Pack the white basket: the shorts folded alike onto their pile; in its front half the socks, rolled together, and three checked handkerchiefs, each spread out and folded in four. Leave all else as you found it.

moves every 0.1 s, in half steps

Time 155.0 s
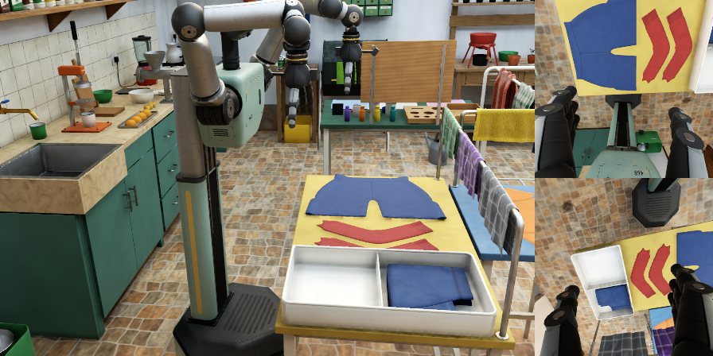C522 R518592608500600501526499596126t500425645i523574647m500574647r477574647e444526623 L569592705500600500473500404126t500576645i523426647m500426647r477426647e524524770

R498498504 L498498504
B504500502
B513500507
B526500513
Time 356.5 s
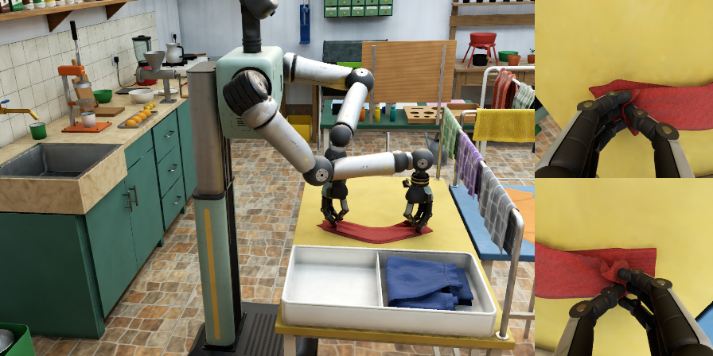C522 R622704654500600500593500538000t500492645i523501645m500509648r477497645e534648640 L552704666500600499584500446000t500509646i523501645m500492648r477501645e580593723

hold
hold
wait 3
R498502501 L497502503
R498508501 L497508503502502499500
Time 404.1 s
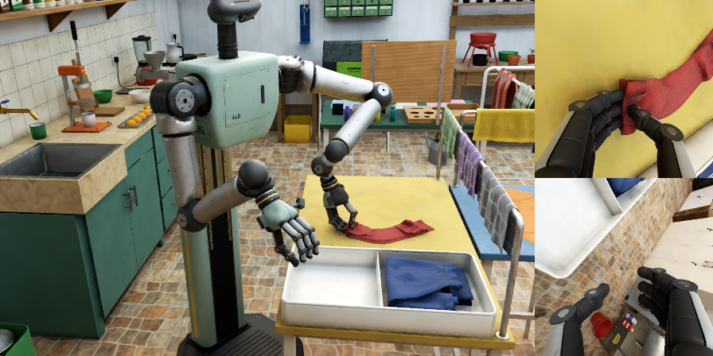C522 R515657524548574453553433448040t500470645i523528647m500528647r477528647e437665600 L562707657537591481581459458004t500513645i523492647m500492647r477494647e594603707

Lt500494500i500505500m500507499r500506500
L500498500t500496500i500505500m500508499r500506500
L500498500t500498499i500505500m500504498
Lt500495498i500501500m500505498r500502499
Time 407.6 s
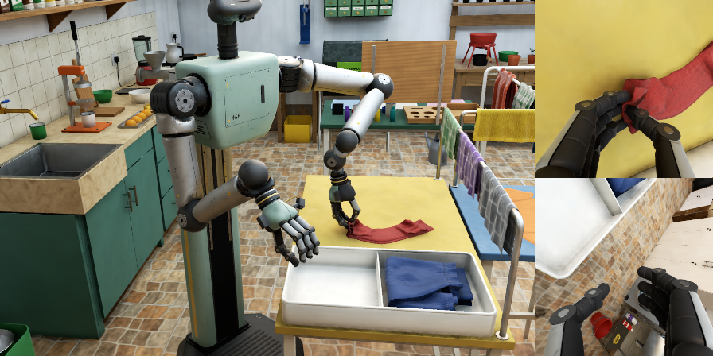C522 R515657524548574453553433448040t500470645i523528647m500528647r477528647e437665600 L564703657518598490587479455002t500511646i523499645m500492649r477501645e596596711

L507482497512500524500
L511482494513498526500
L513484494513498526500
L514484492513500526500
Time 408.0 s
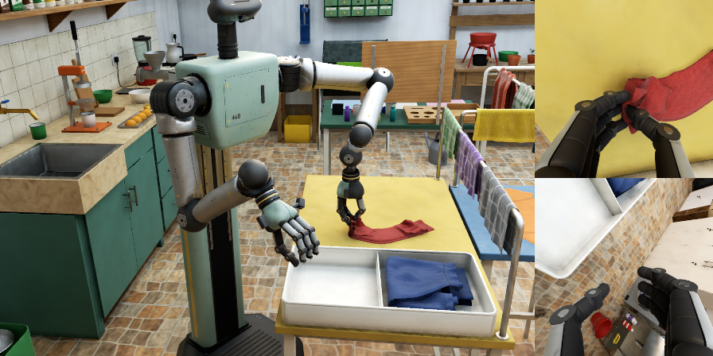C522 R515657524548574453553433448040t500470645i523528647m500528647r477528647e437665600 L566699656499600500589500455002t500511646i523499645m500492649r477501645e596591713

L517486492514500527500
L517488489514498527500e504486473
L518490491514498527500
L518492491514500527500
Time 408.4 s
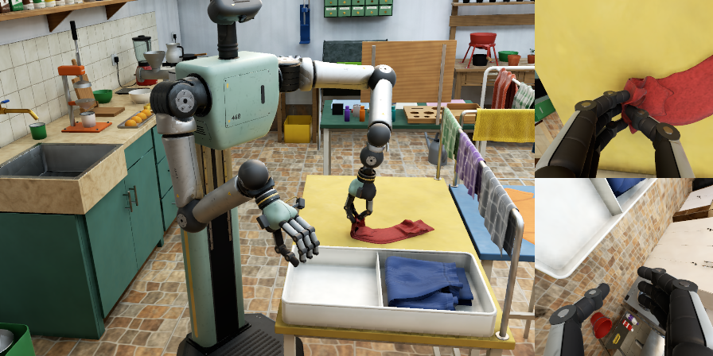C522 R515657524548574453553433448040t500470645i523528647m500528647r477528647e437665600 L570697654479597510587524457002t500511646i523499645m500491649r477501645e597588708

L518494491513498526500
L518498491512498524500
L518500491512498521500
L518502491512498521500
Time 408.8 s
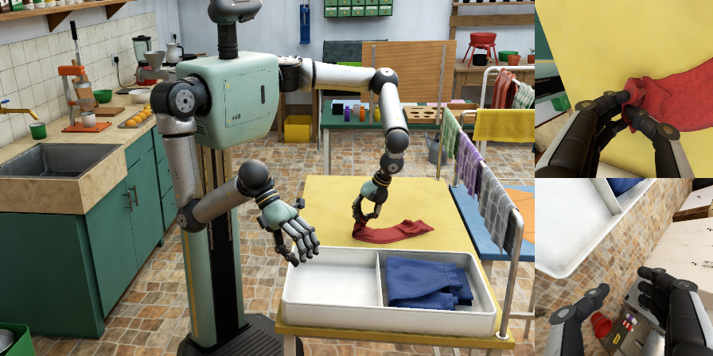C522 R515657524548574453553433448040t500470645i523528647m500528647r477528647e437665600 L574696652461590518581543461002t500510646i523499645m500491649r477501645e597590700

L518504491510498522500
L517504492510498522500e492508432
L518504493512498524500e486504416
L517504492512498521500e480508411
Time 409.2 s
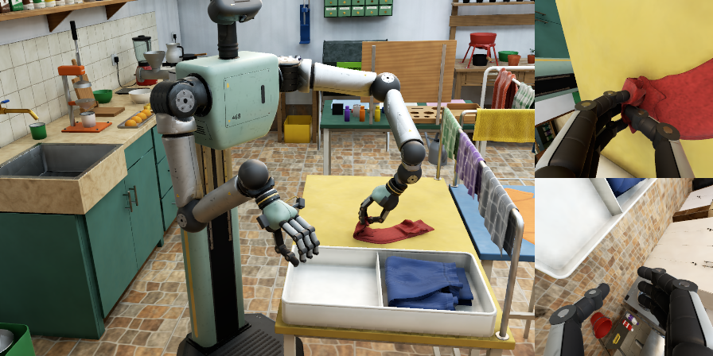C522 R515657524548574453553433448040t500470645i523528647m500528647r477528647e437665600 L578697650444579525572561467002t500510645i523499645m500491649r477501645e595592685

L512506496509498518500e477512421
L507506497507500515500
L507510499506500513500
L504512499506498511500
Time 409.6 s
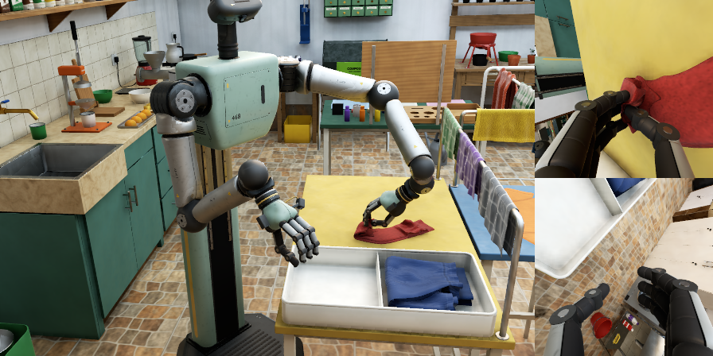C522 R515657524548574453553433448040t500470645i523528647m500528647r477528647e437665600 L580699649435570529564572471002t500510645i523499645m500491649r477501645e590596670

L501514502506498511500
L500512500503498507500
L499506498501500504500e474526467
Le484516480
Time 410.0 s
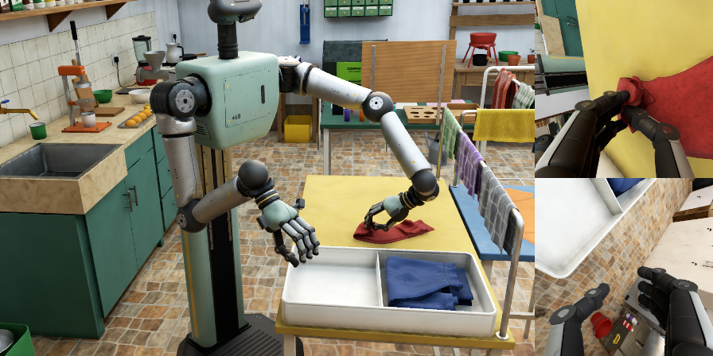C522 R515657524548575454553433448040t500470645i523528647m500528647r477528647e437665600 L581701648430565530559576474001t500510645i523499645m500491649r477501645e584602660

L496500501500500500500
L497498503
hold
hold
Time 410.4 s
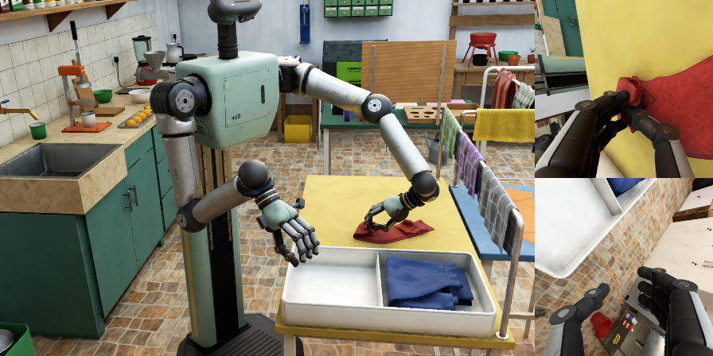C522 R515657524548574453553433448040t500470645i523528647m500528647r477528647e437665600 L581702648430565530559576474001t500510645i523499645m500491649r477501645e584603660

L497496503t500492496i500499500m500509496r500500499e491510492
L497494503t500502498i500490501m500500497r500490501e487518487
L497494503t500512500i500481502m500489498r500479502
L497494503502500499500t500516500i500481501m500486498r500481501
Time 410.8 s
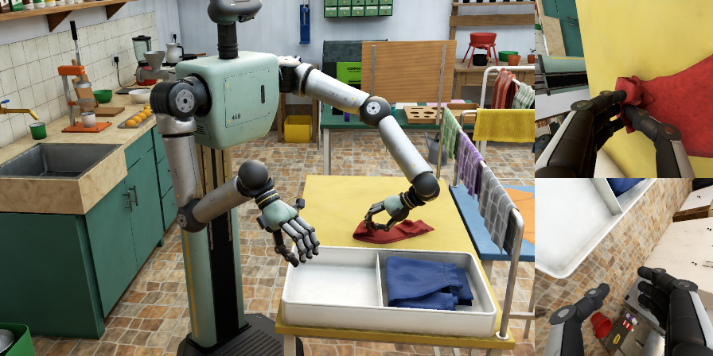C522 R515657524548575454553433448040t500470645i523528647m500528647r477528647e437665600 L581701648430565530559576474006t500512644i523491646m500489648r477493646e582605659

L497492503t500515501i500485501m500486499r500482501
L497492503500500497500t500509500m500492499r500490500e508490507
L498494501499498496500t500504500e515482519
L500494500497498493500i500498500m500499500
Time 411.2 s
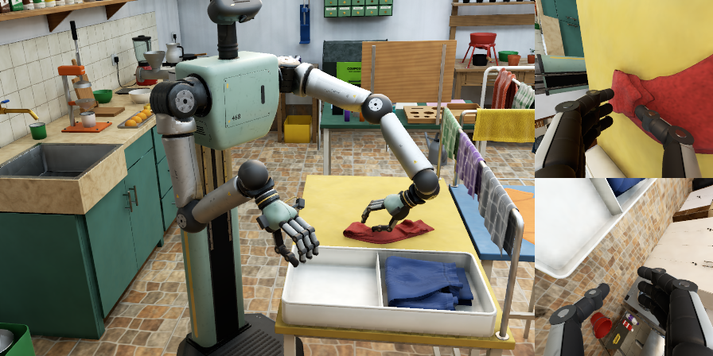C522 R515657524548574454553433448040t500470645i523528647m500528647r477528647e437665600 L582700648431566530561575475032t500526645i523477647m500476646r477477647e585602661

L503492500497498493500
L506494501497498493500
L507494497497498493500
L509494495497498493500
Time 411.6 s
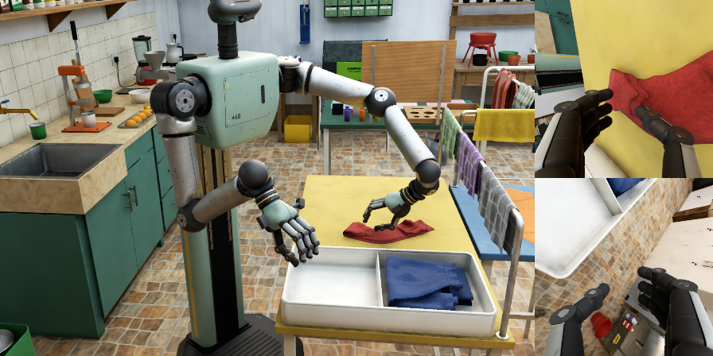C522 R515657524548574453553433448040t500470645i523528647m500528647r477528647e437665600 L584699647435571527566571474033t500526645i523476647m500476647r477476647e589599668

L509496495497498493500
L507496499495498491500
L506498501497498490500
L503496500496498488500
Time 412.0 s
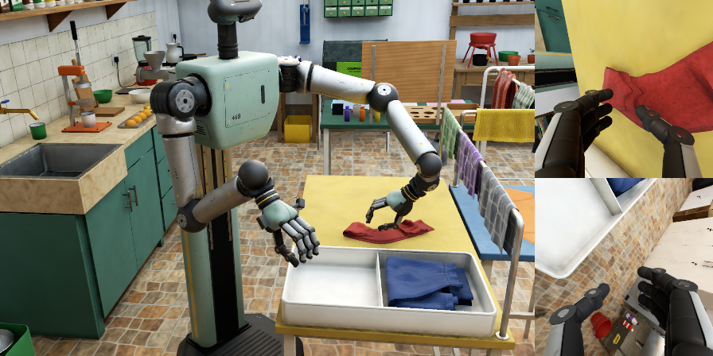C522 R515657524548574454553433448040t500470645i523528647m500528647r477528647e437665600 L586699647439576524571565473033t500526645i523476647m500476647r477476647e591596673

L500494500493496485500
L498492501492494481500
L497490500492494478500
L494488499492494478500
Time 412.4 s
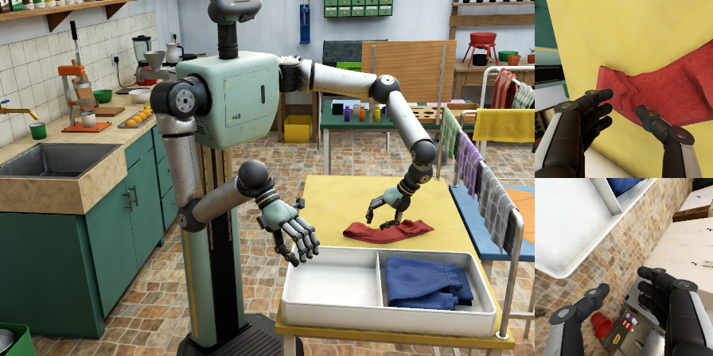C522 R515657524548574453553433448040t500470645i523528647m500528647r477528647e437665600 L587698646450585518580553472033t500526645i523476647m500476647r477476647e596592687

L494488499492494478500
L494486499492494478500
L491488502493494475500
L485490504492494471500
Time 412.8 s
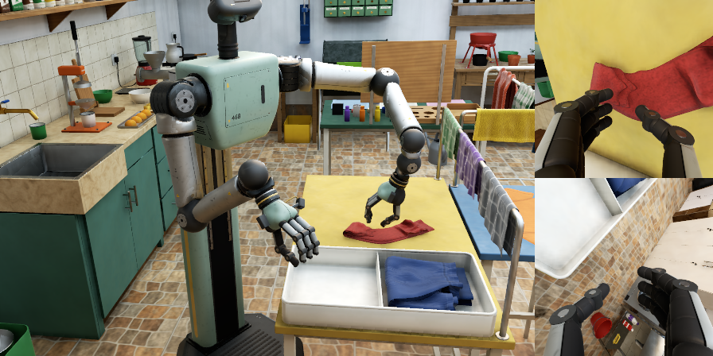C522 R515657524548574454553433448040t500470645i523528647m500528647r477528647e437665600 L586696646465593511589537474033t500526645i523476647m500476647r477476647e597589699

L481490505491496469500
L481488505491496469500
L478488505491494469500e500486528
L478490508493494472500
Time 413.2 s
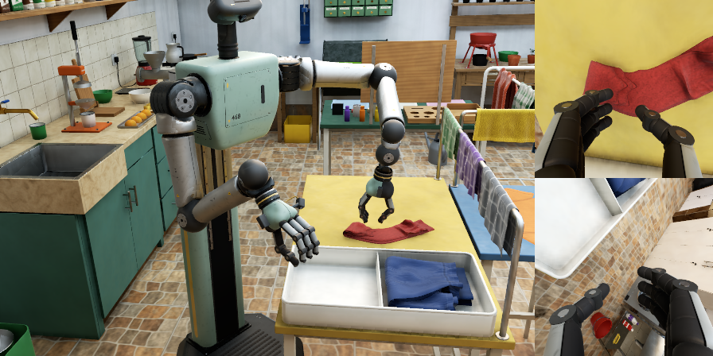C522 R515657524548574453553433448040t500470645i523528647m500528647r477528647e437665600 L583694647488599504596512476033t500526645i523476647m500476647r477476647e597586708

L485494504495496481500
L494498502
hold
hold
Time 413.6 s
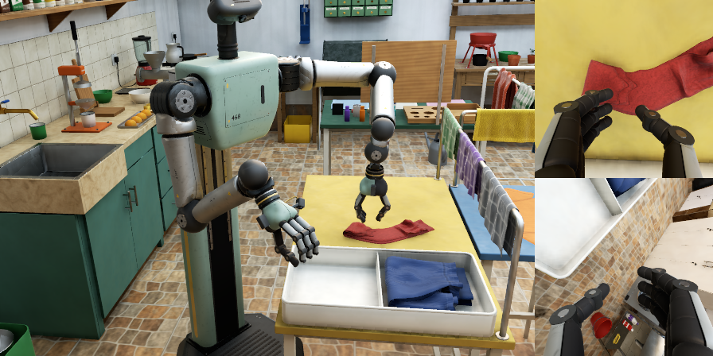C522 R515657524548574453553433448040t500470645i523528647m500528647r477528647e437665600 L581693647497600501597504477033t500526645i523476647m500476647r477476647e597586709

L487502506500506500500t500501500i500498500m500499500r500498500
L476504509500510500500t500505500i500495500m500495500r500495500
L475506510499510498500t500508500i500492500m500492500r500492500
L478508510499510498500t500511500i500490500m500489500r500489500
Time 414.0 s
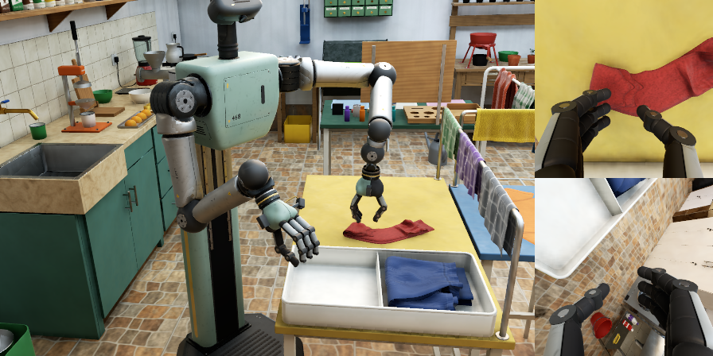C522 R515657524548574453553433448040t500470645i523528647m500528647r477528647e437665600 L578695649497600501596503472040t500529645i523472647m500472647r477472647e597586710

L478508510499510498500t500512500i500489500m500489500r500488500
L479508509499510498500i500491500m500491500
L481510508499510498500
L483510508499510498500
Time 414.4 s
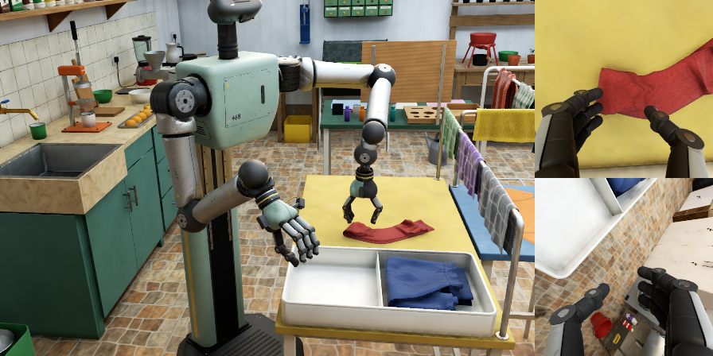C522 R515657524548574453553433448040t500470645i523528647m500528647r477528647e437665600 L574697651498600500593502464061t500540645i523461647m500461647r477461647e597588710

L483508508500510497500
L485508507500510497500
L487510506500510500500
L489512506500508500500t500501500
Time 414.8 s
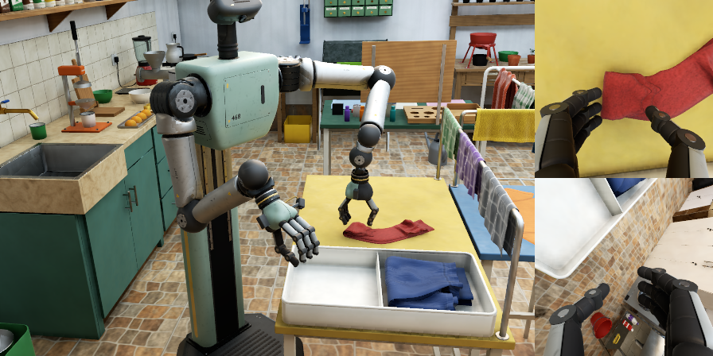C522 R515657524548574453553433448040t500470645i523528647m500528647r477528647e437665600 L571699652499600500590501457063t500541645i523460647m500460647r477460647e597589710

L489512506499508498500
L489510506499508498500
L491510505499508498500
L493512503499508498500
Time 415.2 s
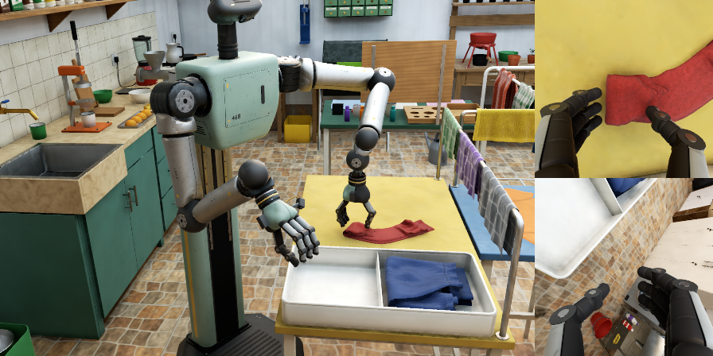C522 R515657524548574453553433448040t500470645i523528647m500528647r477528647e437665600 L569702653500600500588500452064t500541645i523460647m500460647r477460647e597591710

L494512502
L497510503500504500500
L498510501
L498510501
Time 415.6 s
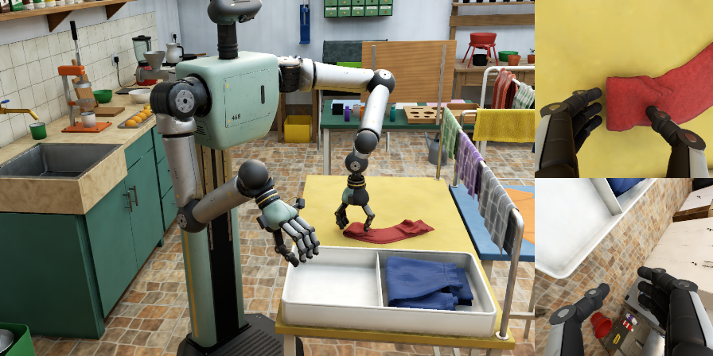C522 R515657524548574453553433448040t500470645i523528647m500528647r477528647e437665600 L569705654500600500586500449064t500541645i523460647m500460647r477460647e596593709

L497508500
L497508500
hold
hold
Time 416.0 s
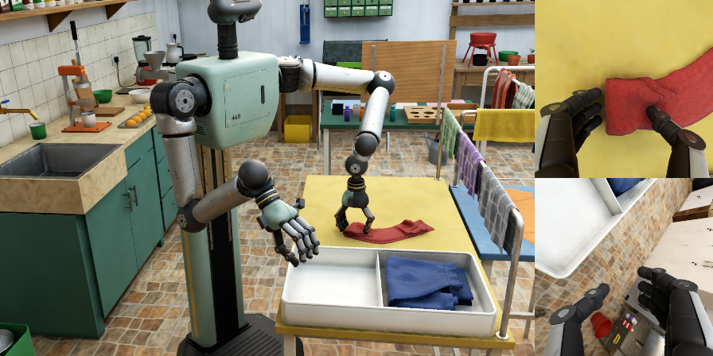C522 R515657524548574453553433448040t500470645i523528647m500528647r477528647e437665600 L569707653500600500586499449064t500542645i523460647m500460647r477460647e596594709

hold
hold
L502500499503500503500t500496500i500504500m500504500r500504500
L503498497505498506500t500493500i500507500m500507500r500507500
L505498496503498507500t500490500i500510500m500510500r500510500
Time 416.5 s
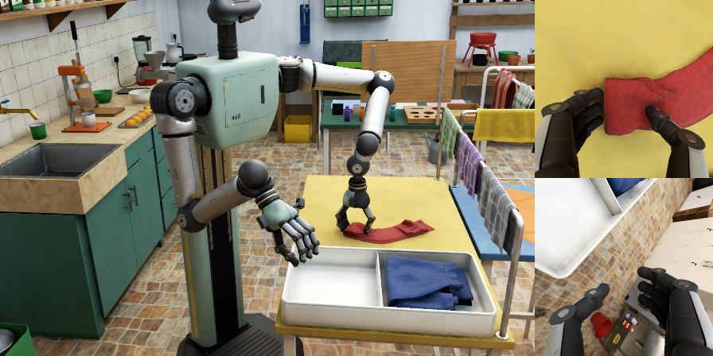C522 R515657524548574453553433448040t500470645i523528647m500528647r477528647e437665600 L569707653498600501586502449059t500539645i523463647m500463647r477463647e596593708

L505498496503500507500t500488500i500511500m500511500r500511500
L503498497506500508500t500488500i500512500m500512500r500511500
L503498497508500509500t500497500i500502500m500502500r500502500
L503498497505500509500t500494498i500504499m500503499r500504499
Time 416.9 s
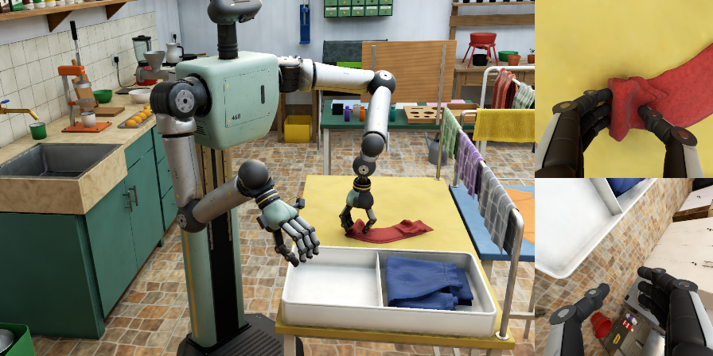C522 R515657524548574453553433448040t500470645i523528647m500528647r477528647e437665600 L571706652492600505586509450037t500529645i523475647m500474647r477474647e597593706

L503498497503500507500t500490498i500505499m500505499r500505499
L506500498505500506500t500490498r500506499e502492483
L505500496504500505500e502494486
L503498497502500506500t500494498i500504499m500504499r500504499
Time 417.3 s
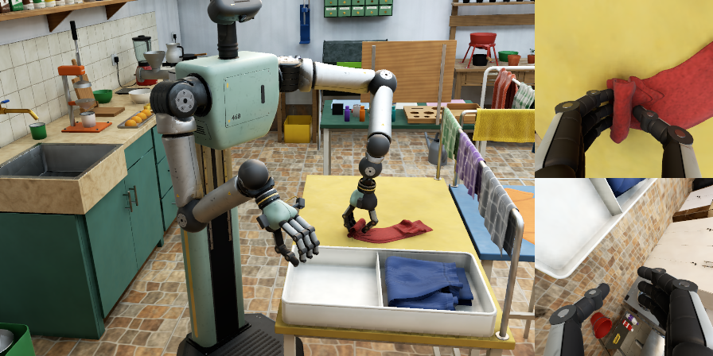C522 R515657524548574453553433448040t500470645i523528647m500528647r477528647e437665600 L572706652488599507585514450026t500522643i523478646m500478646r477478646e597592704

L503498497t500496500i500504500r500504500
L503498497503500503500t500499500i500503500m500502500r500503500
L502498499503500503500t500501501i500501500r500501500
Lm500501501
